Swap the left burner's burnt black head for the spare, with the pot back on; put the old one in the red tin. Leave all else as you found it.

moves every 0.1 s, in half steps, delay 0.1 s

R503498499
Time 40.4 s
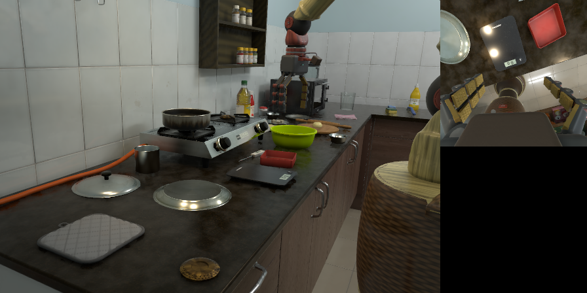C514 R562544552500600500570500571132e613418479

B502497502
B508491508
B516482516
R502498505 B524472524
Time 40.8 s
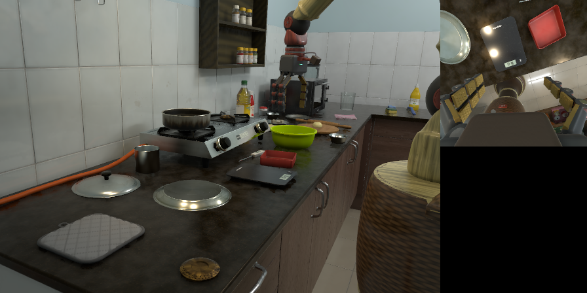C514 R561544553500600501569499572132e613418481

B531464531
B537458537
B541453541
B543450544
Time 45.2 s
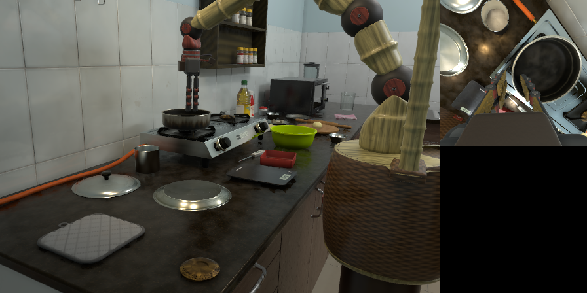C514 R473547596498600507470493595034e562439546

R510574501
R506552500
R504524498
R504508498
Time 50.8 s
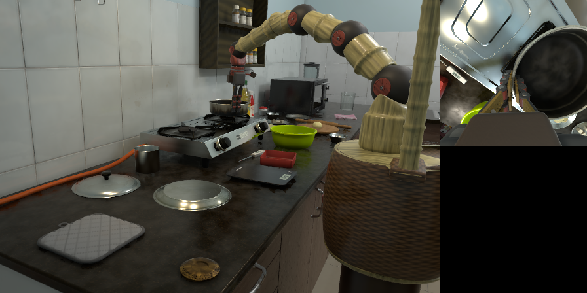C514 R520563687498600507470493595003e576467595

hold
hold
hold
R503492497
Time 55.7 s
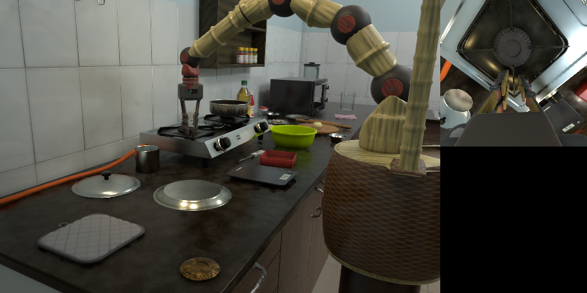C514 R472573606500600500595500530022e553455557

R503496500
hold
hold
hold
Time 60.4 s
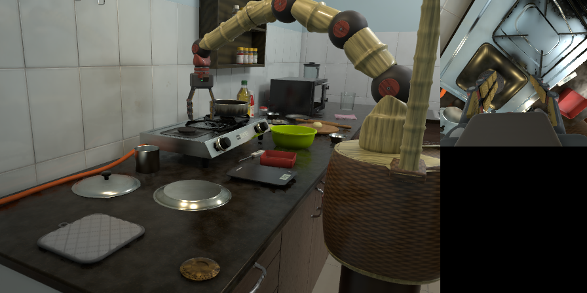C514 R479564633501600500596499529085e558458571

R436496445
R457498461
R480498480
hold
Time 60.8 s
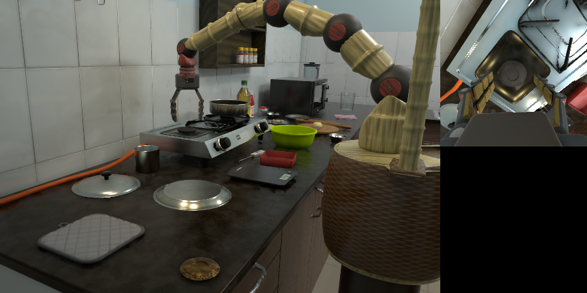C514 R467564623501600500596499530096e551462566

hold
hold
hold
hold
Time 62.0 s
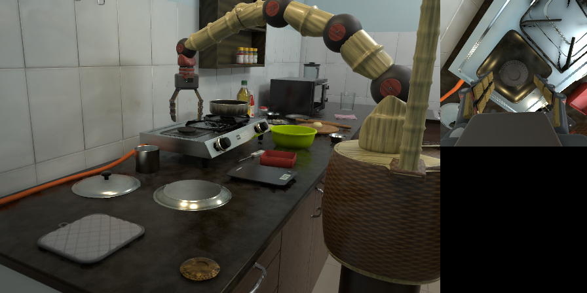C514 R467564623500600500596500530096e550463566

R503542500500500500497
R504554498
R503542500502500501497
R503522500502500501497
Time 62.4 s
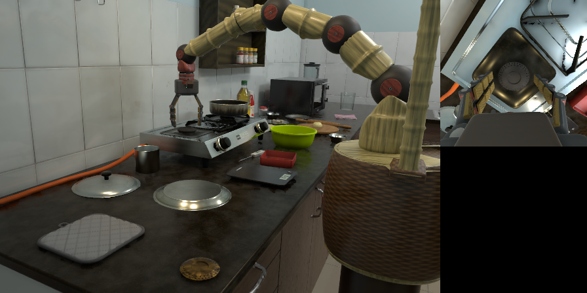C514 R467571623501600500596500530096e549466567

R504506498
hold
hold
hold
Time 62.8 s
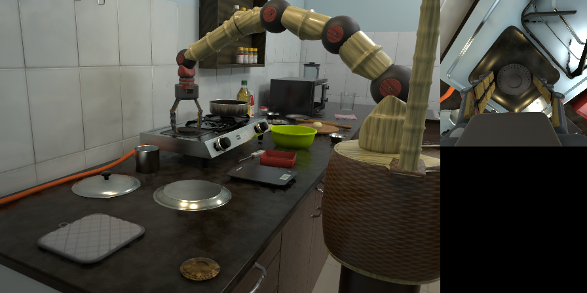C514 R467575623500600500596500530093e548467567

hold
hold
R503496500500500500477
hold
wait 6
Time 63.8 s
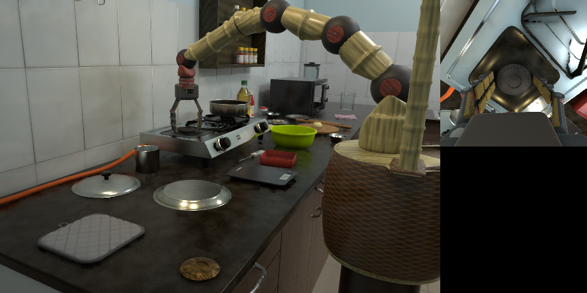C514 R467575623500600500596500530093e548467567

hold
hold
hold
hold
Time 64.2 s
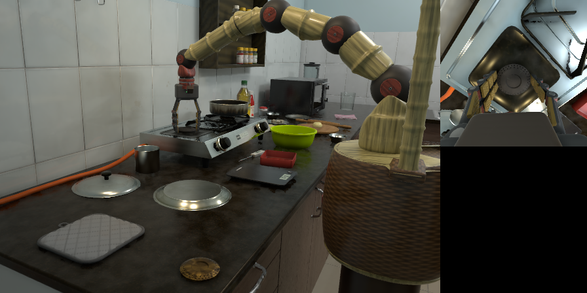C514 R467575623500600500596500530078e548467567

hold
hold
R504486498
R504464498
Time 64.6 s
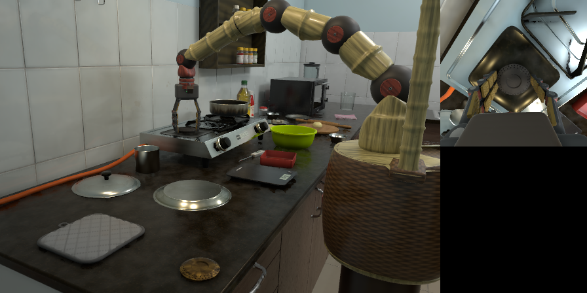C514 R467575623500600500596500530078e548467567

R522448495500498500500
R556448490500496500500
R591464483499494502500
R608478482499494502500
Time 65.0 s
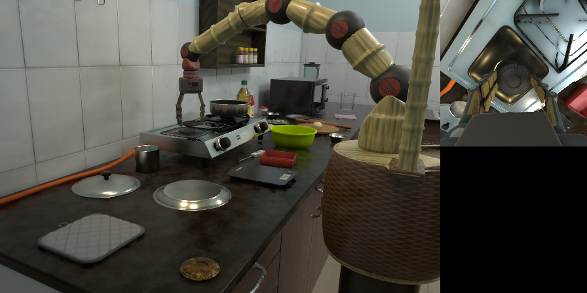C514 R474567622500600501595500531078e553460565

R612490483498494499500
R612498483
R611498485500494497500
R613496482500494497500
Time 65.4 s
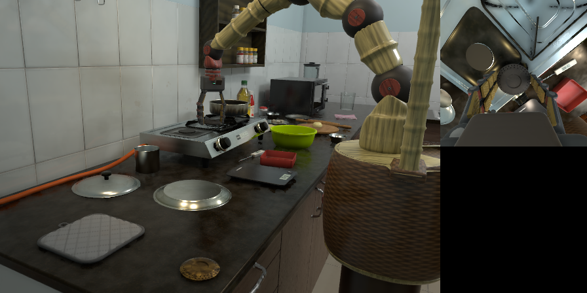C514 R496566618499600500594501535078e566445561

R613494481498494499500
R612494480498494499500
R613498481498494499500
R612500480500494497500
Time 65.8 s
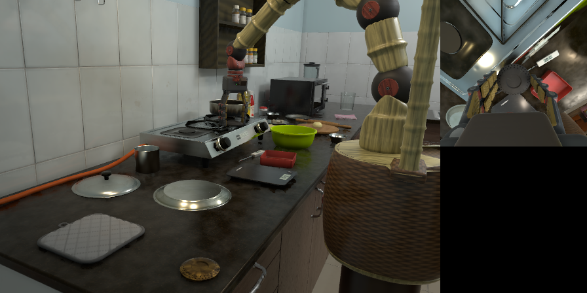C514 R518565615499600500592501539078e580435557

R611506482500494497500
R611512482500494497500
R608524482498494499500
R604538481498494499500
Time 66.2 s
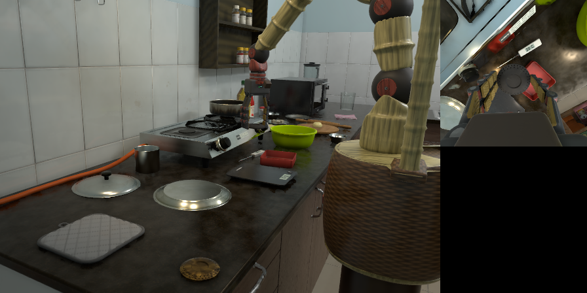C514 R540568612499600500590501543078e592429553

R595548484
R585554486501496498500
R569550488501496498500
R552540489
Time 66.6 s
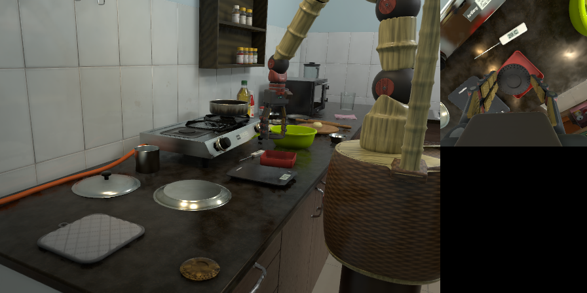C514 R559578609499600499589501546078e598429554

R531524492
hold
hold
R500496497
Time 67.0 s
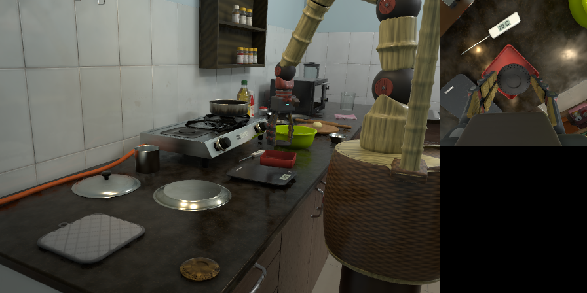C514 R564583608500600499588500547078e599430556

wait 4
R500496497
hold
hold
hold
R501518490500502500500
R502540483
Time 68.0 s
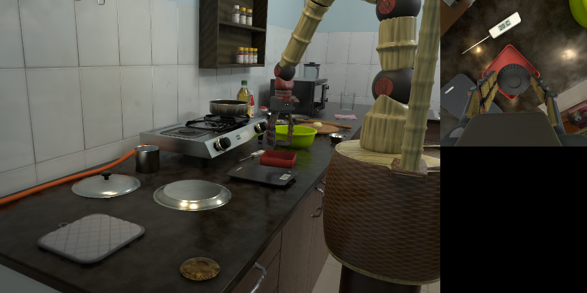C514 R564583608500600500588500547078e599430556

R502564483500502500500
R501566493
R501558496
R501542498
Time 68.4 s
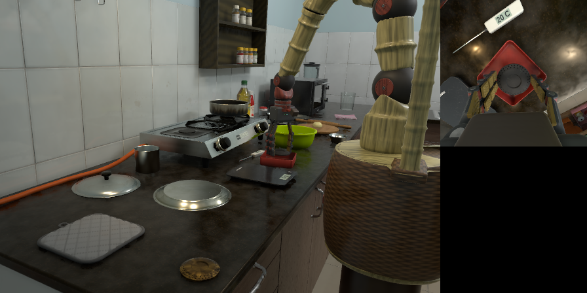C514 R563593606500600499589500546078e595436561

R501520498
hold
hold
hold
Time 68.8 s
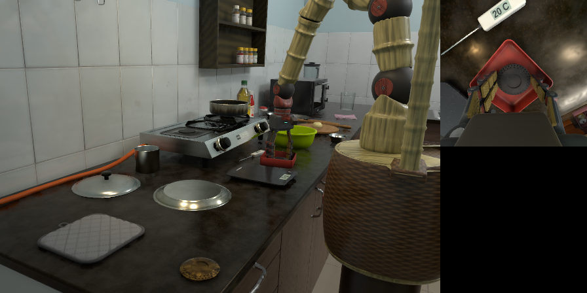C514 R563601606500600499589500546078e592440564

hold
R501498498500500500516
hold
hold
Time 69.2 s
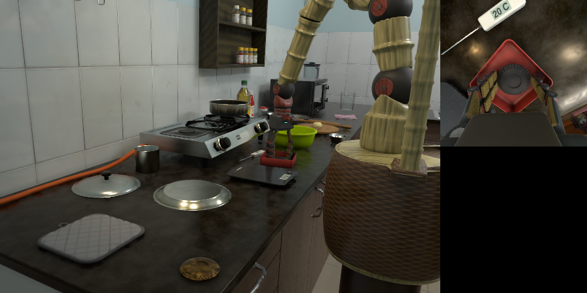C514 R564601606500600499589500546078e592440564

hold
hold
R500494497
R500472497
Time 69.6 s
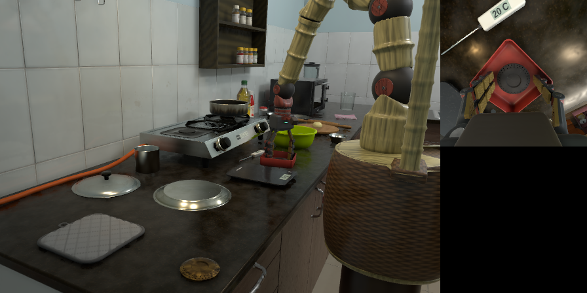C514 R564601606500600499589500546094e592440564

R500446494
R492426472
R484428442500502500500
R471452414
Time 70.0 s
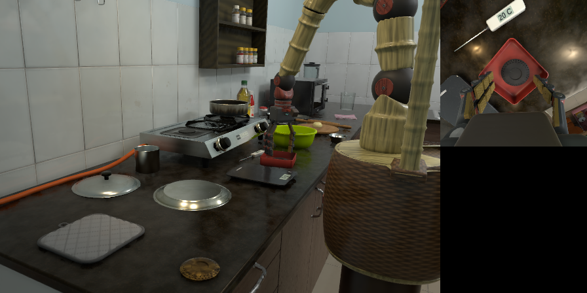C514 R562591603500600500589501545094e596434559

R464480395498502499500
R462498385498504499500
R460498384
R463498381
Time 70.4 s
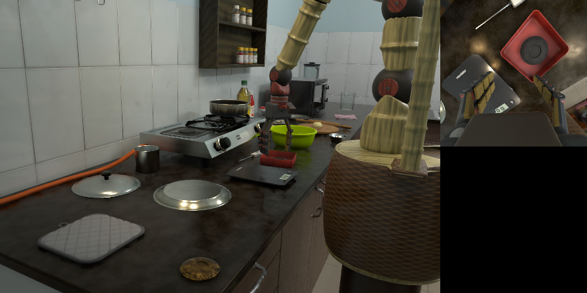C514 R555587582501600500590499543094e595429546

R463498384499502502500
R463500384
R463500384497504500500
R461500382
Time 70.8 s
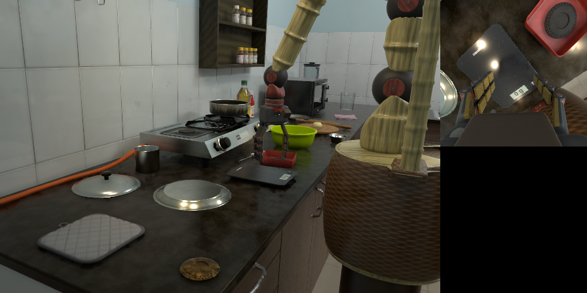C514 R547587559501600501591499542094e593427534

R463498384496504502500
R462498385
R463498384
R462500385496502502500
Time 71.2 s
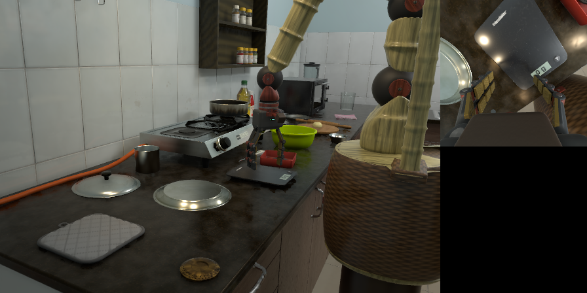C514 R539587536501600501592499540094e590426524

R462498385496504502500
R462498385
R463498384497502500500
R463500384497502500500
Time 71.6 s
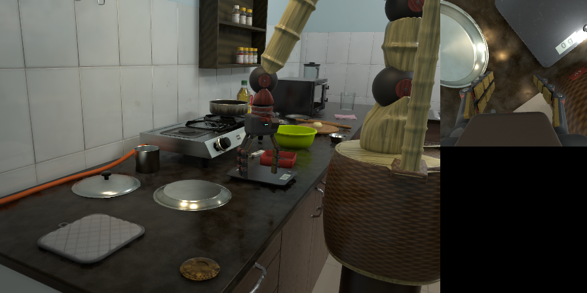C514 R531587513500600501592499539094e586427514

R463500384497504500500
R462498385
R462498385496502502500
R462498385496502502500
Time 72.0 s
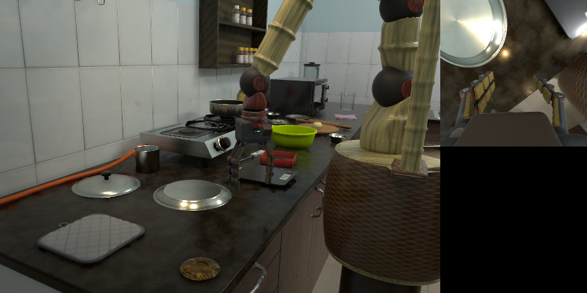C514 R525587493501600501593499537094e580430503

R463498384497504500500
R462498385
R462500385
R462500385496502502500
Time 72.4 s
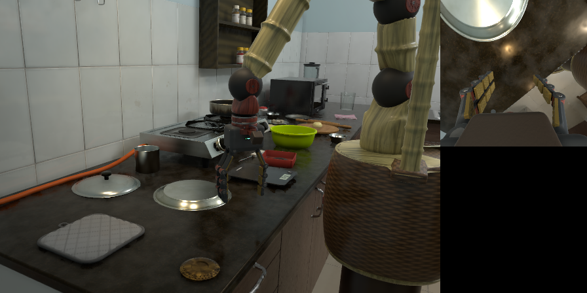C514 R516587468501600501594499535094e575434492

R463498384497504503500
R463498384
R463498384497502500500
R462498385497502500500
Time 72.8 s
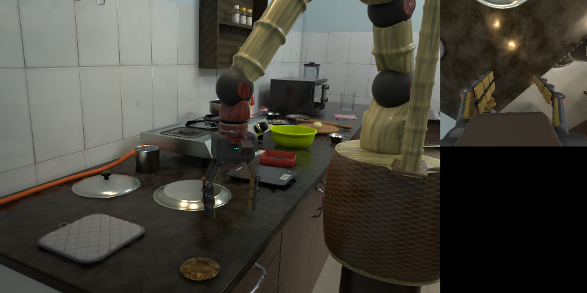C514 R509587448500600501594500533094e571439480

R463498386497504500500
R463498389
R468498396
R475498418499502502500
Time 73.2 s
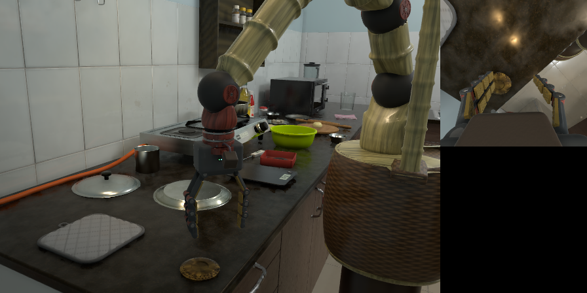C514 R500587422501600501595499531094e565447469

R483498443
R492496472
hold
hold
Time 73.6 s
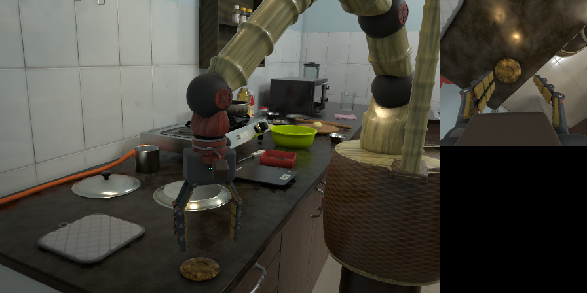C514 R496587412501600501595499531094e563453462

hold
hold
hold
hold
R503496503
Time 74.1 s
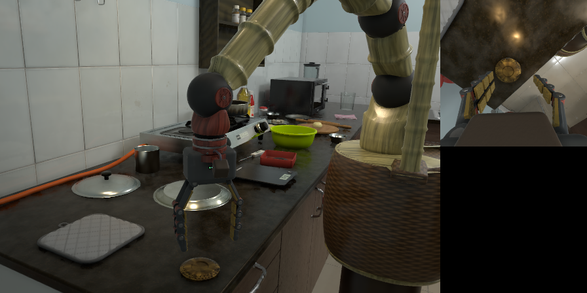C514 R496587412500600500595500531094e563453462

hold
hold
hold
R487510500
R473526498
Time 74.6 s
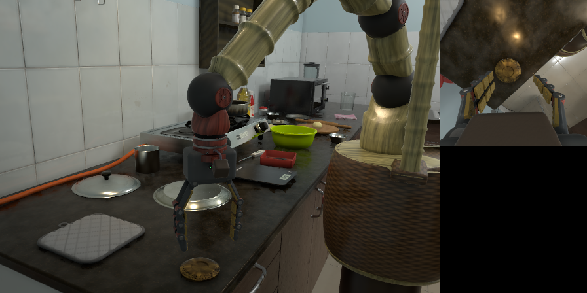C514 R496587412500600500595500531094e563453462

R476548498
R489560498
R502558501
R503542503
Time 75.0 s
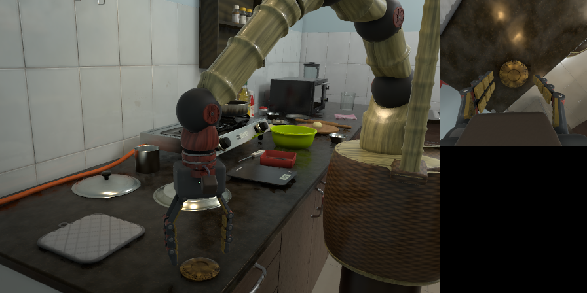C514 R492596411501600500595499531094e558460460

R503520503
hold
hold
hold
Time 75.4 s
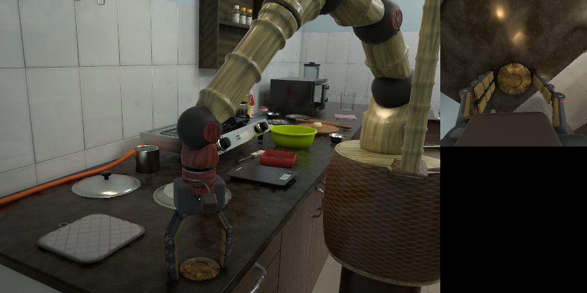C514 R492602412500600500595500531094e556463458

hold
R503496500500500500476
Re491502492
hold
R503496503
hold
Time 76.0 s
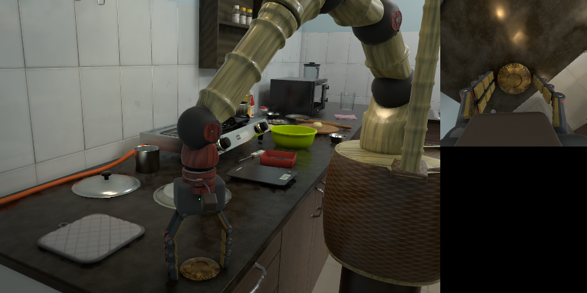C514 R492602411500600500595500531094e556463458

hold
hold
hold
hold
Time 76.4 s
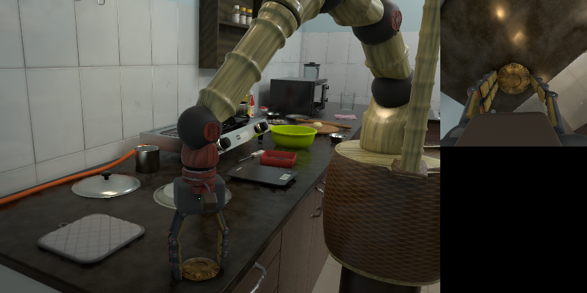C514 R492602412500600500595500531079e556463458

hold
R503494500
R503474500
R502448504
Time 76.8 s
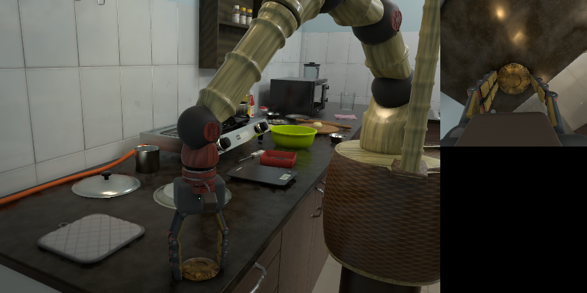C514 R492602412500600500595500531078e556463458

R498418524
R497412553
R492430583
R491458606
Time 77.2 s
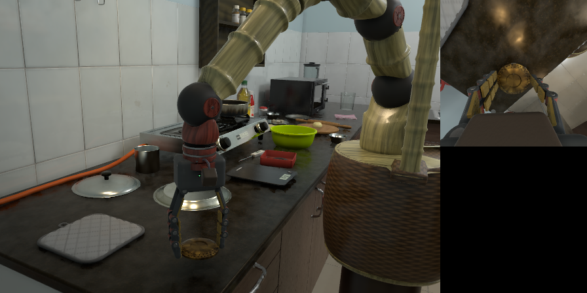C514 R491590416500600500595500531078e560454464

R489476617
R488480619
R489480617
R489478617
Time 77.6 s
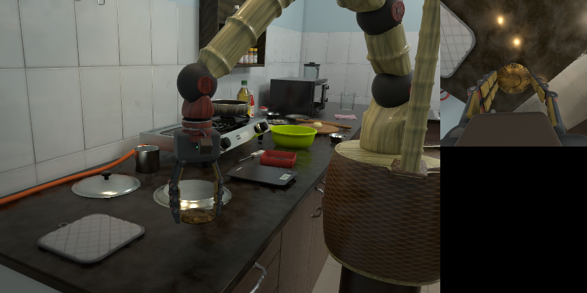C514 R489583438500600499595500531078e561446476

R488476619
R489478620
R489480620
R489480617
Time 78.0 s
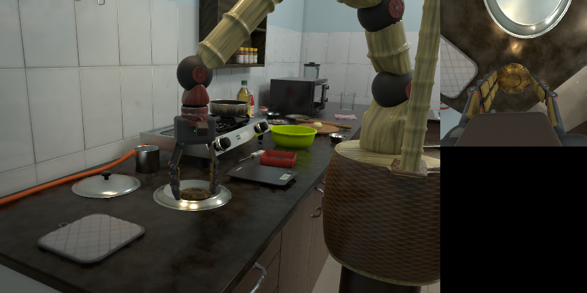C514 R486580462500600499595500531078e561441488

R489480617
R489480617
R488478619500500500500
R489480620
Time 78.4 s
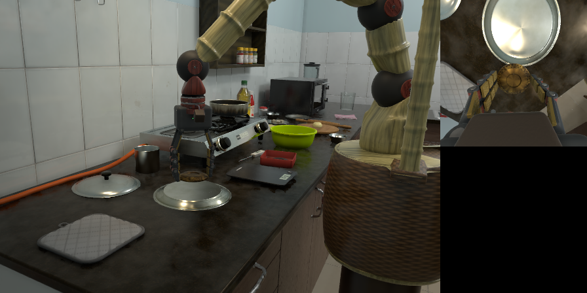C514 R484577482500600499595500531078e562438500

R489480620
R489480617
R489478617
R489478617
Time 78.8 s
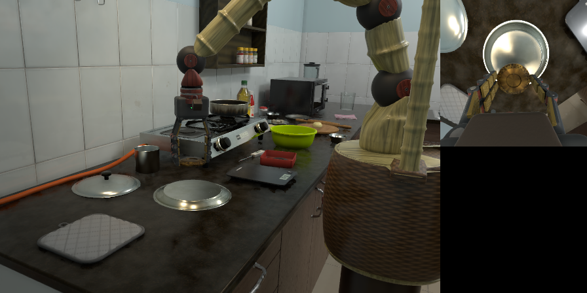C514 R481574509500600499595500531078e562437511

R488478619
R488478619
R488480619
R488480619
